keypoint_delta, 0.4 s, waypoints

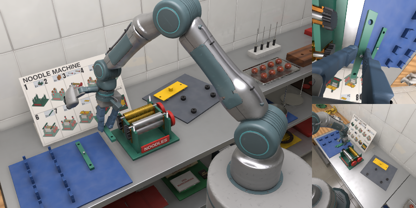R -253 808 1014, -20 97 -11, -84 -23 -49, 17. Base. Camera 928, -3 57 82, 100 5 0

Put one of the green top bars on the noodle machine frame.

R555452517486497492515505509 B500500500
